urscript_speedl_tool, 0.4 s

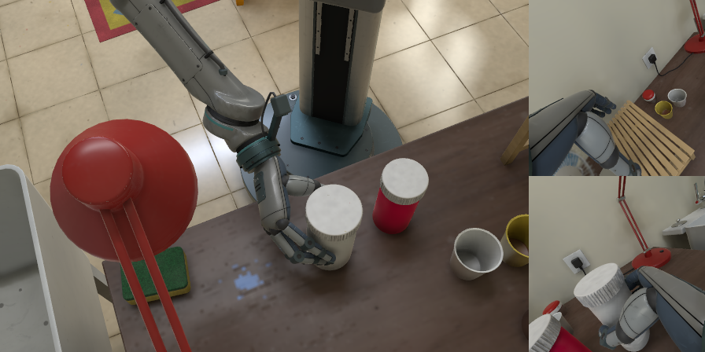R 52 700 282, 86 42 -30, -33 0 -94, 65, tips 15 8 122, 21 88 123, 4 87 123, -12 86 120, -28 89 104. L 419 478 390, 0 100 0, -13 0 99, 93, tips 15 10 122, 21 -103 119, 4 -105 123, -13 -106 119, -28 -102 98. Camera 782, -5 88 47, 100 6 0

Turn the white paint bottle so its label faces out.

speedl(in_tool([0.005, 0.001, -0.002, 0.04, 0.00, -0.02]), a=5) # right
rq_move(128) # right
set_thumb([0.002, 0.050, -0.008]) # right
set_index([-0.003, -0.032, 0.004]) # right
set_middle([0.000, -0.019, -0.002]) # right
set_ring([0.000, -0.006, 0.000]) # right
set_little([0.001, -0.006, 0.002]) # right
speedl(in_tool([0.000, 0.000, 0.000, 0.00, 0.00, 0.00]), a=5) # left
rq_move(0) # left
set_thumb([0.000, 0.000, 0.000]) # left
set_index([0.000, 0.000, 0.000]) # left
set_middle([0.000, 0.000, 0.000]) # left
set_ring([0.000, 0.000, 0.000]) # left
set_little([0.000, 0.000, 0.000]) # left
